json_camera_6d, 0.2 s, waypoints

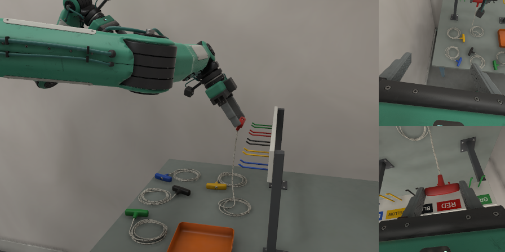R 141 -21 970, 54 84 9, 30 -29 91, 64. L -216 -265 1133, 73 67 14, -25 44 -86, 110. Camera 511, 0 -96 -29
{"right": {"position": [0.141, -0.021, 0.970], "rotation": [-0.786, 0.469, 0.402, 0.296, -0.285, 0.912], "gripper": 0.064}, "left": {"position": [-0.216, -0.265, 1.133], "rotation": [0.640, -0.590, -0.492, -0.252, 0.444, -0.860], "gripper": 0.110}}

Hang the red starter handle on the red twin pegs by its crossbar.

{"right": {"position": [0.187, -0.012, 0.961], "rotation": [-0.787, 0.469, 0.402, 0.295, -0.287, 0.911], "gripper": 0.054}, "left": {"position": [-0.215, -0.265, 1.133], "rotation": [0.639, -0.590, -0.493, -0.252, 0.445, -0.859], "gripper": 0.110}}
